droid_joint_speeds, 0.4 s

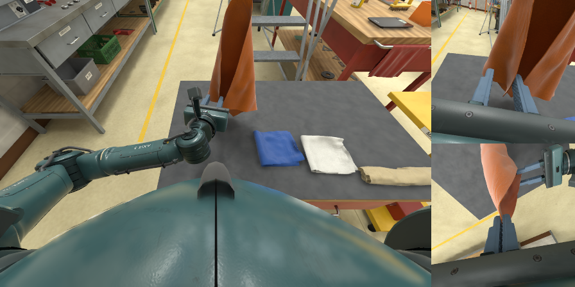R joints 131 7 -126 48 -31 88 142, 560 -54 1212, 6 25 -97, -94 33 3, 2. L joints 47 25 -77 120 -23 -78 -107, 499 5 974, 96 -20 -19, -21 -98 -2, 30. Torso joints 381. Base. Head 0 54. Camera 102 0 1299, 58 0 -81, 0 -100 0

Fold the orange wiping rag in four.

[0.00, 0.00, 0.00, 0.00, 0.00, 0.00, 0.00, 1.00, -0.01, -0.01, -0.01, -0.03, -0.02, 0.02, 0.01, 0.74, 0.000, 0.000, 0.000, 0.000, 0.00, 0.00]
